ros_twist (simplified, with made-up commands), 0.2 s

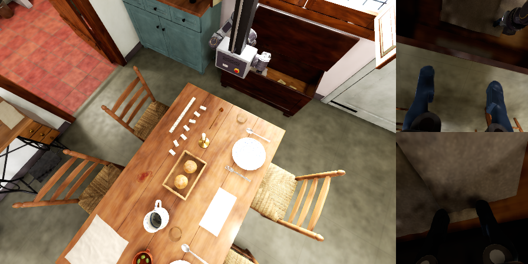R 342 -199 254, -24 1 -97, 0 -100 0, 37. L 251 -44 596, 0 0 -100, 0 -100 0, 72. Base. Camera -1061 -342 1927, 27 21 -94, 52 -85 -5

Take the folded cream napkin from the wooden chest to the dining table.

right_twist: {linear: {x: 0.001, y: 0.003, z: -0.026}, angular: {x: 0.00, y: 0.00, z: 0.00}}
right_gripper: {position: 0.038}
left_twist: {linear: {x: 0.000, y: 0.000, z: 0.000}, angular: {x: 0.00, y: 0.00, z: 0.00}}
left_gripper: {position: 0.072}
cmd_vel: {linear: {x: 0.000, y: 0.000}, angular: {z: 0.00}}
